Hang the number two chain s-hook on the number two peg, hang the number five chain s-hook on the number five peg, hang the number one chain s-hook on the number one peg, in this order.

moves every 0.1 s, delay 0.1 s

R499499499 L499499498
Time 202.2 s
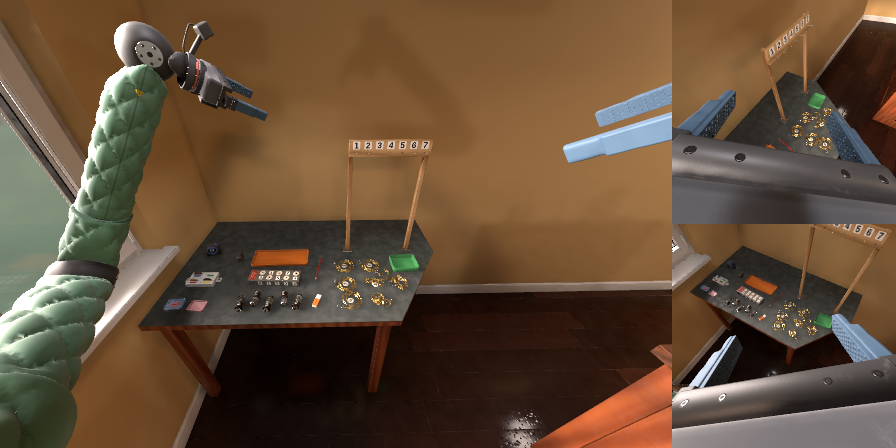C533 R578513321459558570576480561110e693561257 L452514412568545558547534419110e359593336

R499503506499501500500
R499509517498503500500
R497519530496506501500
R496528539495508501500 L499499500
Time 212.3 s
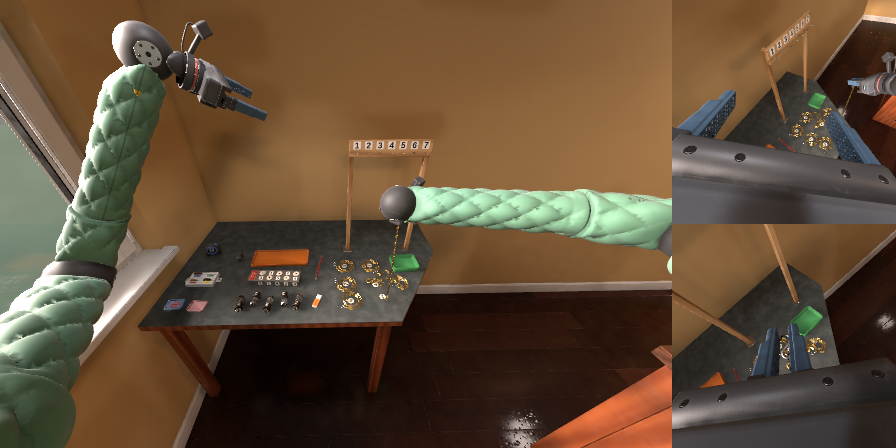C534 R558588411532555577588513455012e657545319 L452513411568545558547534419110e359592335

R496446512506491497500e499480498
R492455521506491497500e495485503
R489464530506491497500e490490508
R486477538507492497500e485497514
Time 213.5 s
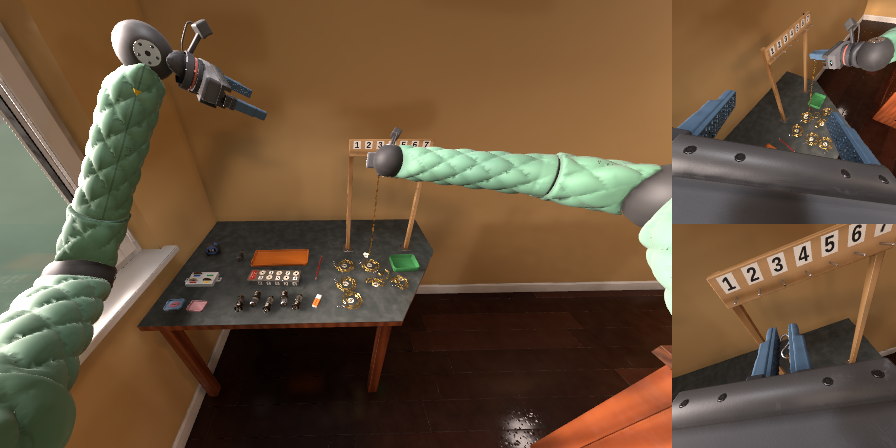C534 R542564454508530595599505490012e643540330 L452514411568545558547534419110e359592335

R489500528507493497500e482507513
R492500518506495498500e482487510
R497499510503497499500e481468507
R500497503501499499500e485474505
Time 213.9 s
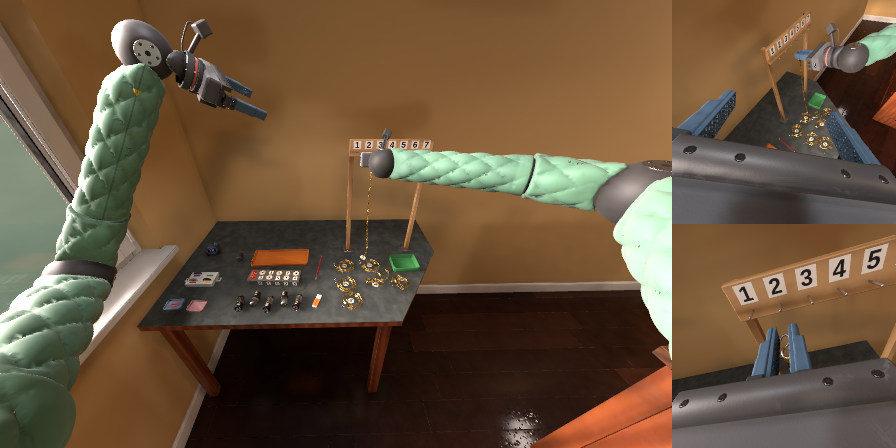C534 R537565467500520598600501500012e637539334 L452514411568545558547534419110e359592334

R502498500e490493505
Re493504505
hold
hold
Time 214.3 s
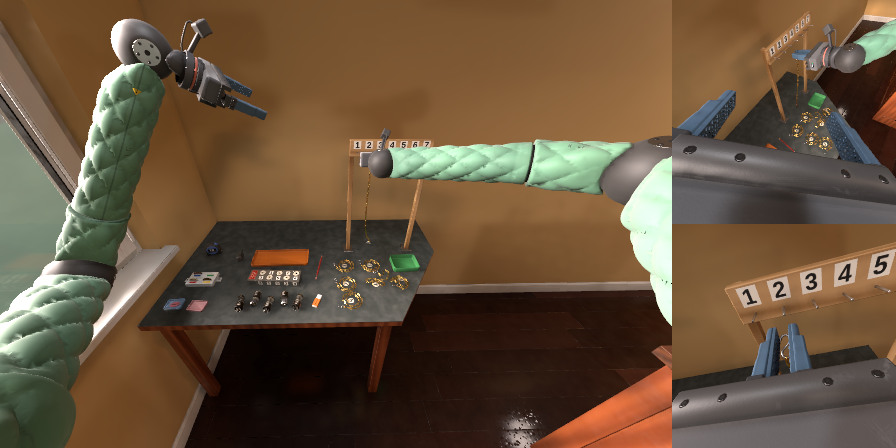C534 R537564469499519598600500501012e635531335 L452514411568545558547534419110e359592335

hold
hold
hold
hold
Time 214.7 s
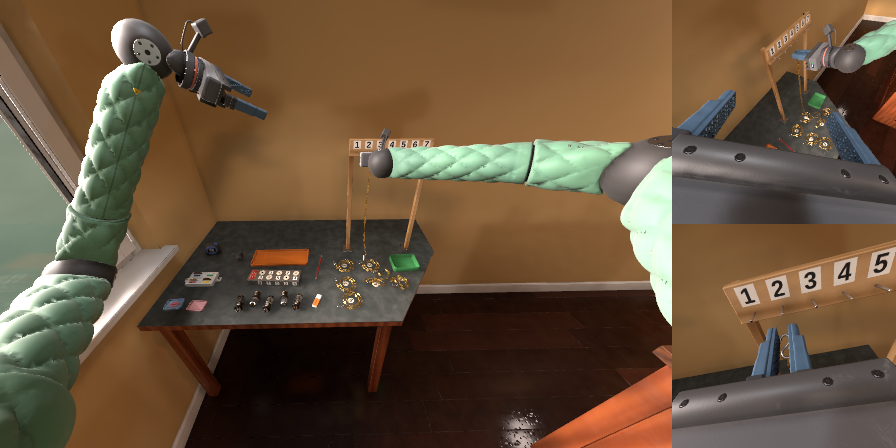C534 R537564468499519598600500501012e634531334 L452514411568545558547534419110e359592334

hold
hold
hold
hold
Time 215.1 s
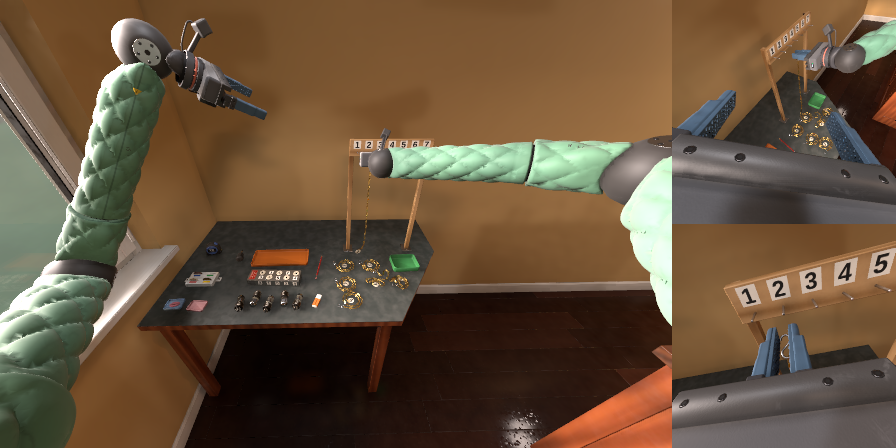C534 R537564469499519598600500501012e635531334 L452514411568545558547534419110e359592335

hold
hold
hold
hold
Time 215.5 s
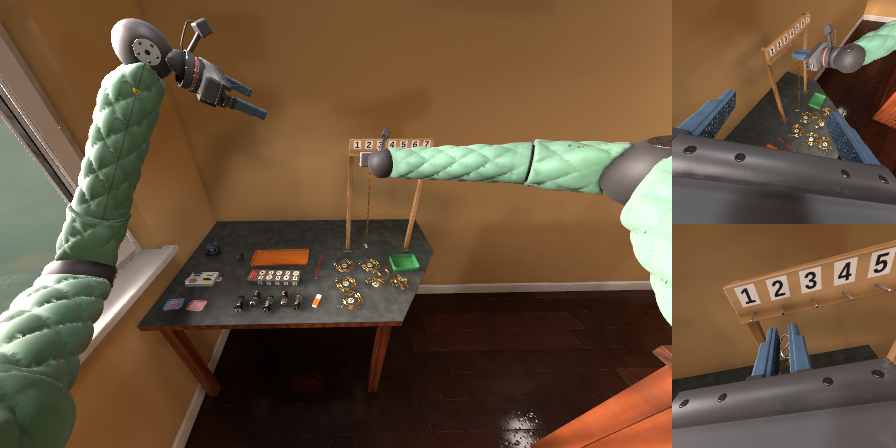C534 R537564468499519598600500501012e635531334 L452514411568545558547534419110e359592334

hold
hold
hold
hold
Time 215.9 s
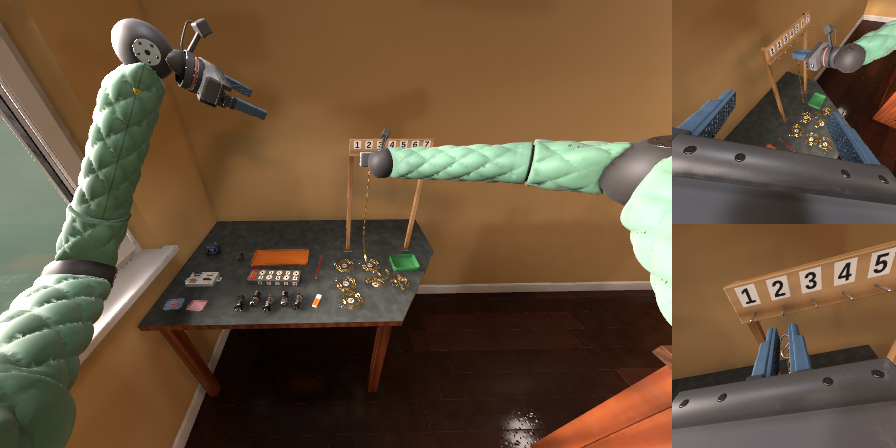C534 R537564468499519598600500501012e635531334 L452514411568545558547534419110e359592335

hold
hold
hold
hold
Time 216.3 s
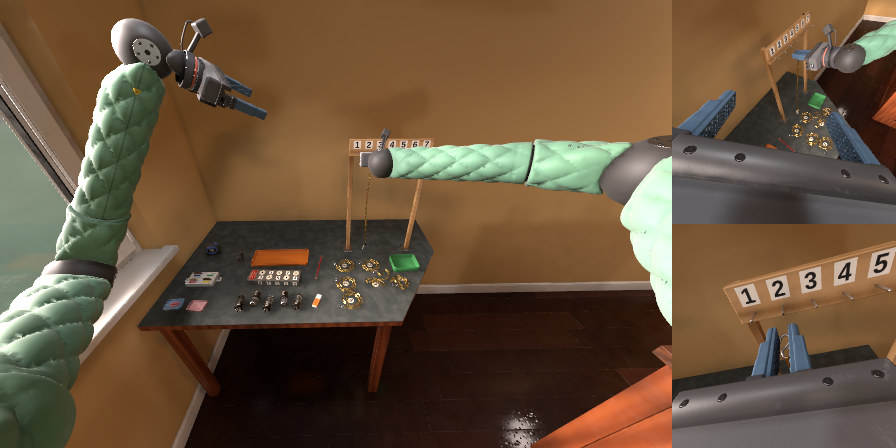C534 R537564468499519598600500501012e635531334 L452514411568545558547534419110e359592334

hold
hold
hold
hold
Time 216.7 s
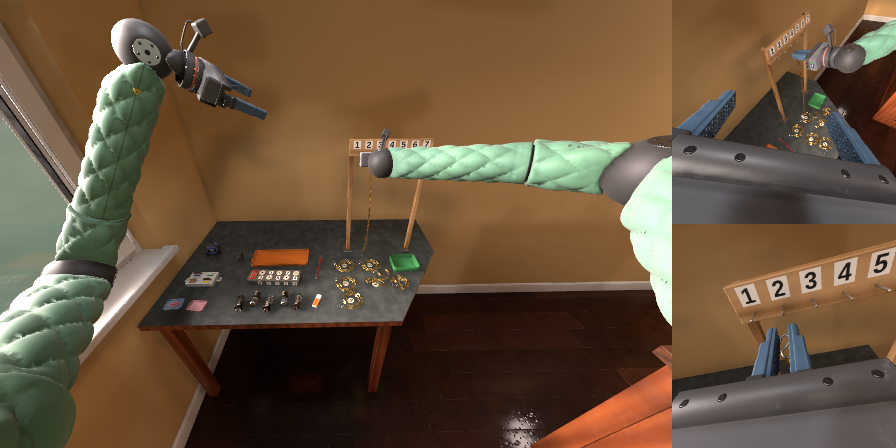C534 R537564468499519598600500501012e635531334 L452514411568545558547534419110e359592335

hold
hold
hold
hold
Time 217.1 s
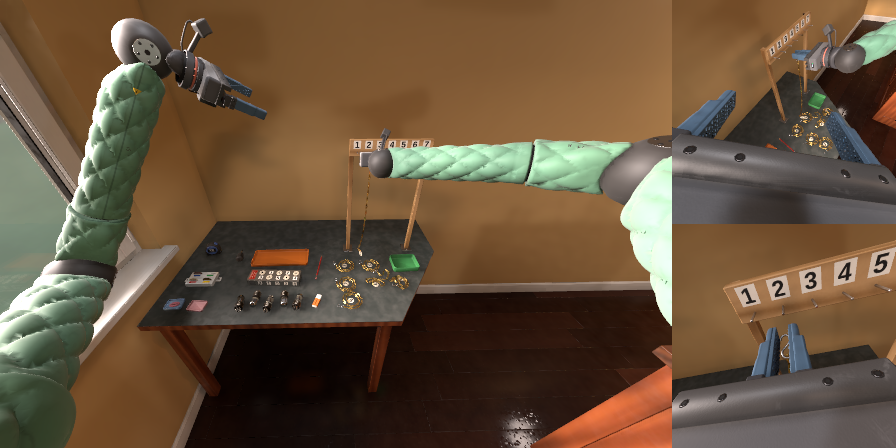C534 R537564468499519598600500501012e635531334 L452514411568545558547534419110e359592335

hold
hold
hold
hold
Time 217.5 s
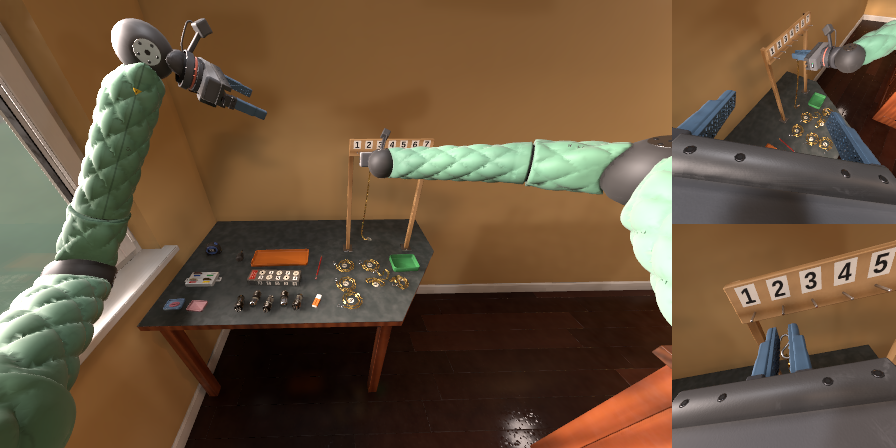C534 R537564468499519598600500501012e635531334 L452514411568545558547534419110e359592335

hold
hold
hold
hold
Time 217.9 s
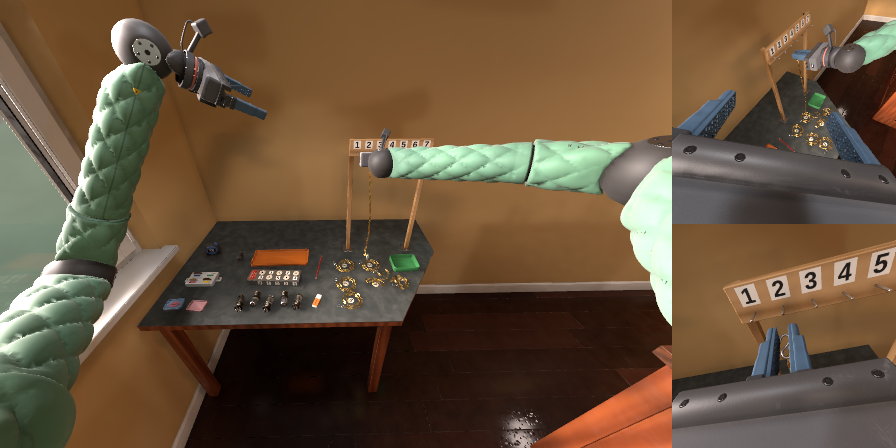C534 R537564468499519598600500501012e635531334 L452514411568545558547534419110e359592335

hold
hold
hold
hold
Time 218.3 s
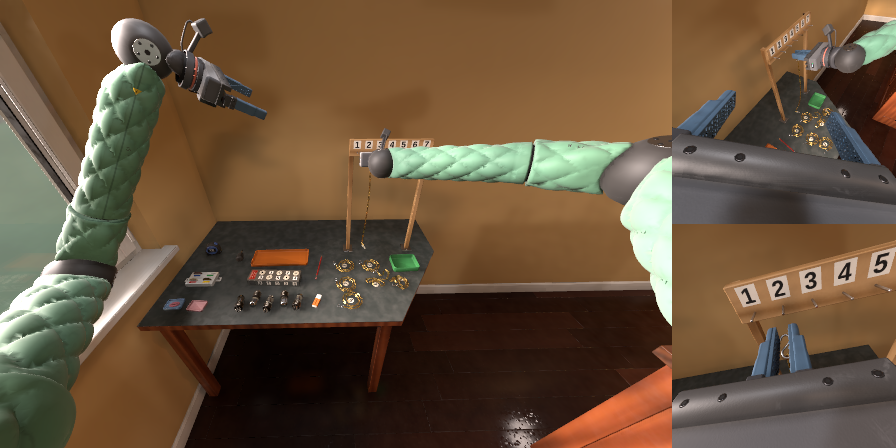C534 R537564468499519598600500501012e635531334 L452514411568545558547534419110e359592335

hold
hold
hold
hold
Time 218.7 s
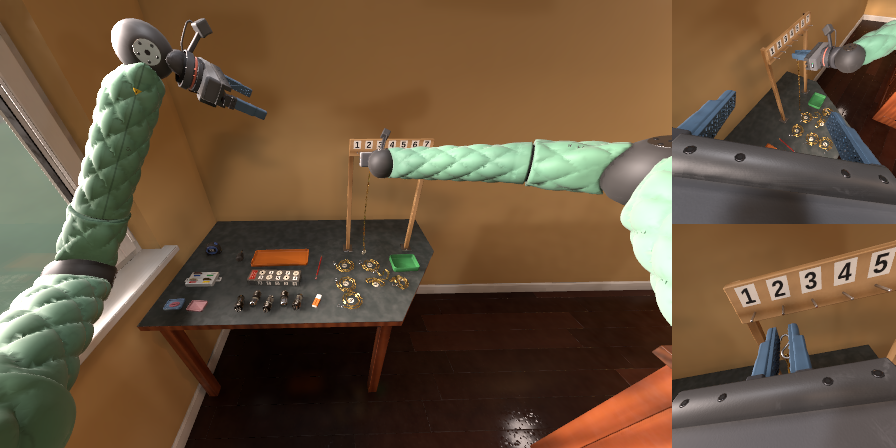C534 R537564468499519598600500501012e635531334 L452514411568545558547534419110e359592335

hold
hold
hold
hold
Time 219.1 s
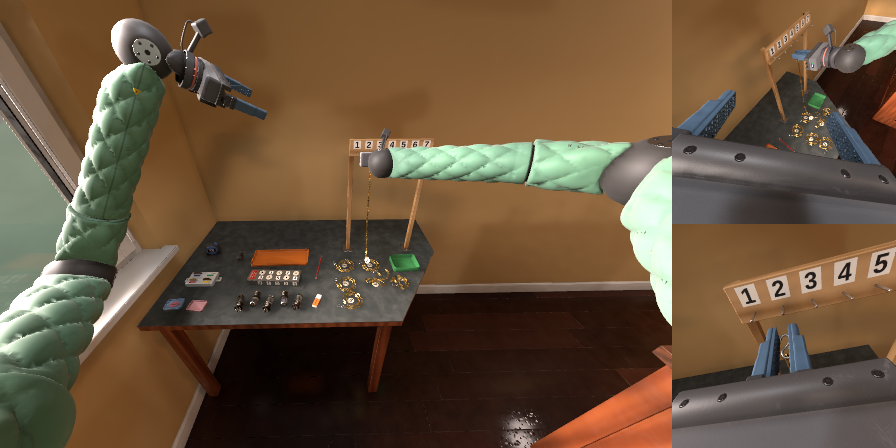C534 R537564468499519598600500501012e635531334 L452514411568545558547534419110e359592335

hold
hold
hold
hold
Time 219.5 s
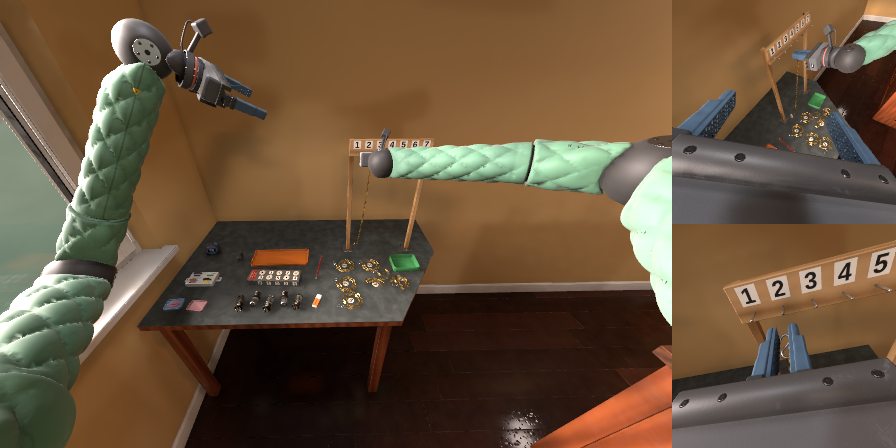C534 R537564468499519598600500501012e635531334 L452514411568545558547534419110e359592335

hold
hold
hold
hold
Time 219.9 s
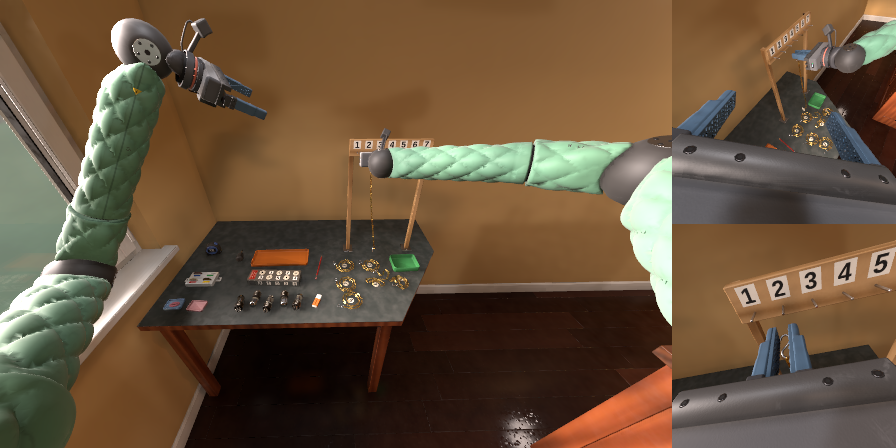C534 R537564468499519598600500501012e635531334 L452514411568545558547534419110e359592335

hold
hold
hold
hold
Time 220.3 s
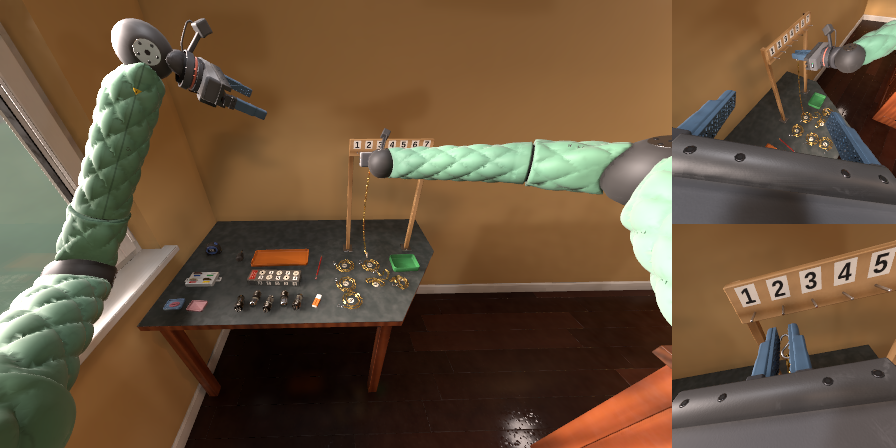C534 R537564468499519598600500501012e635531334 L452514411568545558547534419110e359592335

hold
hold
R501496504
R501494511
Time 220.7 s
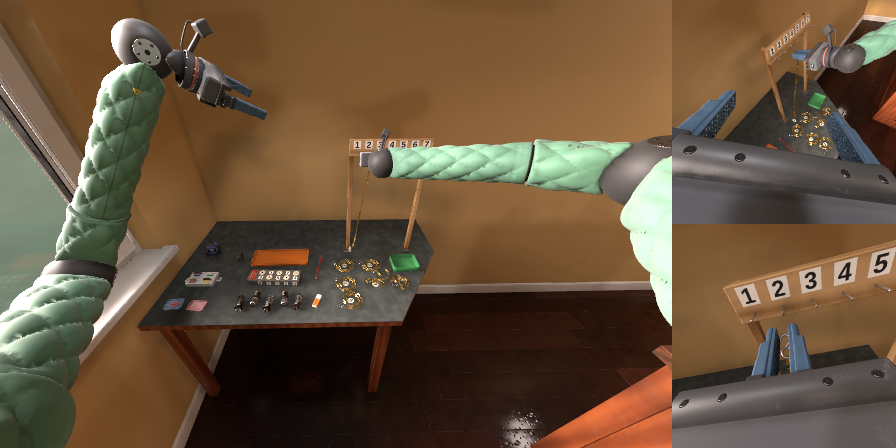C534 R537564468499519598600500501012e635531334 L452514411568545558547534419110e359592335

R501493515500499500500
R502493516e484501510
R502494514
R501496512
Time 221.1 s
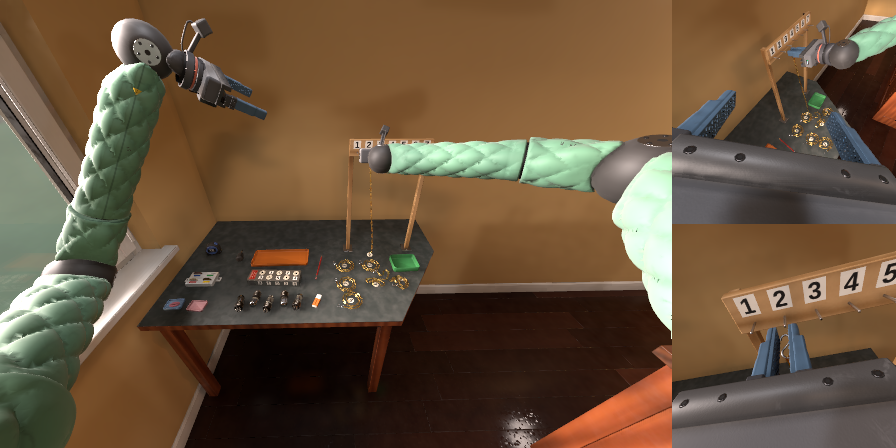C534 R537562475498520598600500502012e632530336 L452514411568545558547534419110e359592334

R501500509
R501501507
R502501507
R501500507
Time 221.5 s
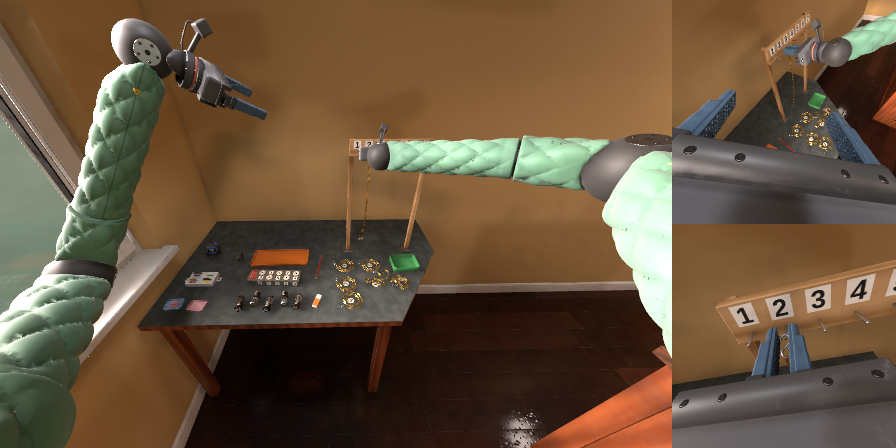C534 R537562480498520598600500502012e629531338 L452514410568545558547534419110e359592334

R501500506
R501499504
R501499502e489505507
Re490503506
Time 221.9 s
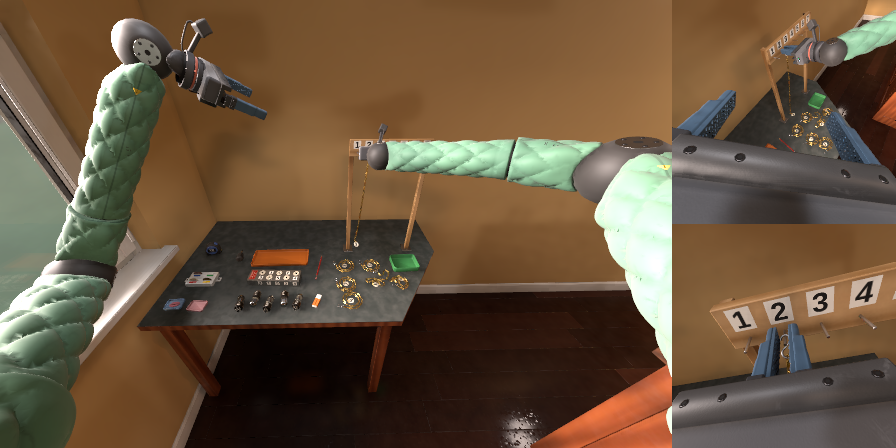C534 R537563483498519598600500502012e627532339 L452514411568545558547534419110e359592334

hold
hold
hold
hold
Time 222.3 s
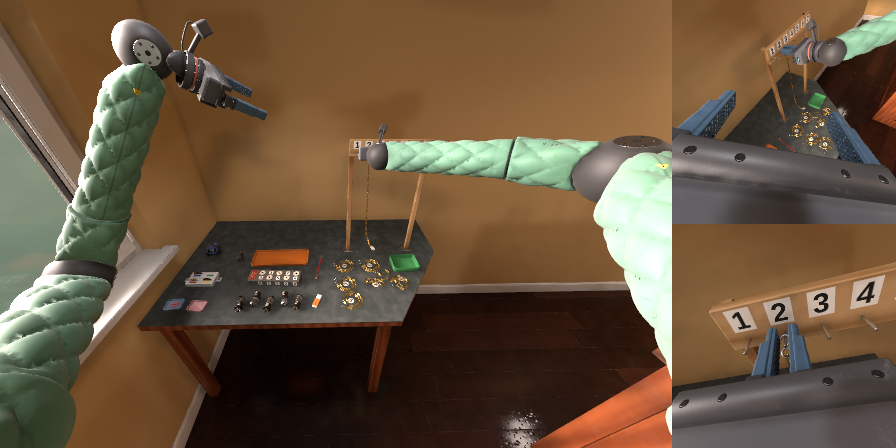C534 R537563483498519598600500502012e627532339 L452514410568545558547534419110e359592334

hold
R501499497
hold
hold
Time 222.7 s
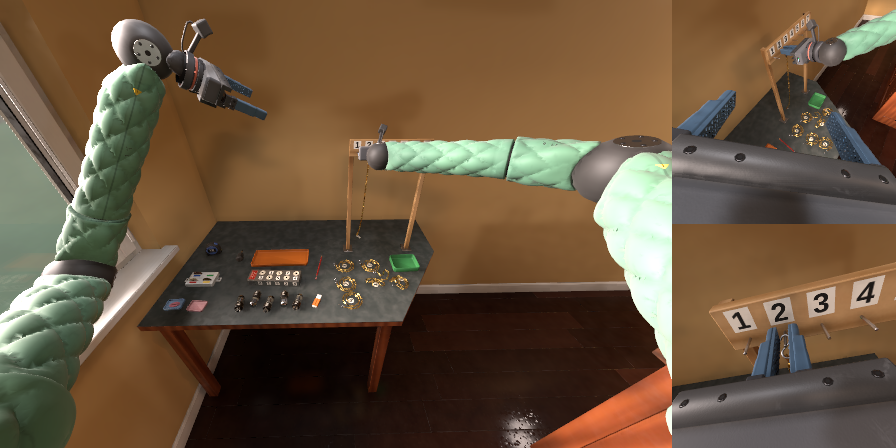C534 R537563483498519598600500502012e627532339 L452514410568545558547534419110e359592334

hold
hold
hold
hold
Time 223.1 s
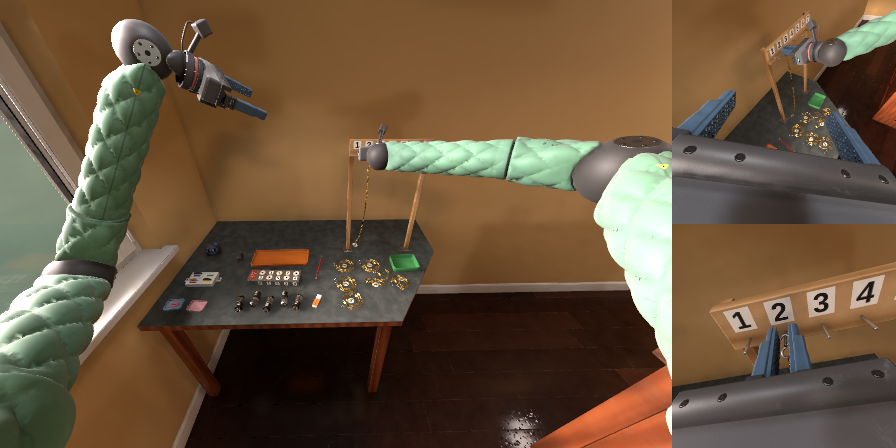C534 R537563483498519598600500502012e627532339 L452514410568545558547534419110e359592334

hold
hold
hold
hold
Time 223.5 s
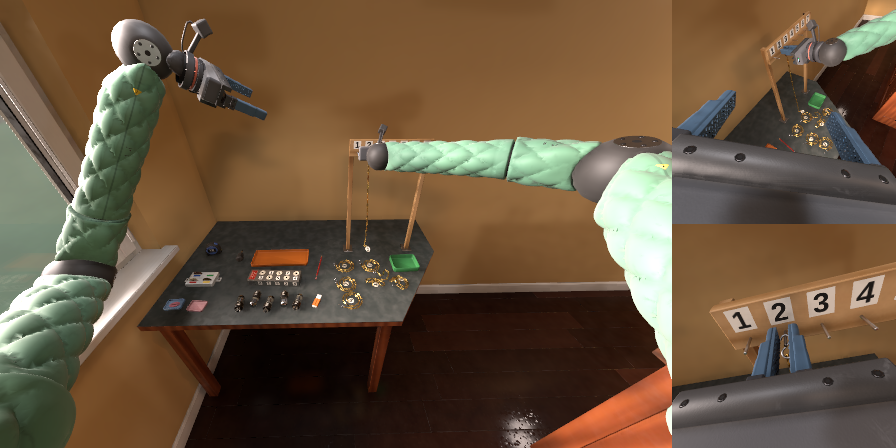C534 R537563483498519598600500502012e627532339 L452514410568545558547534419110e359592334

hold
hold
hold
hold
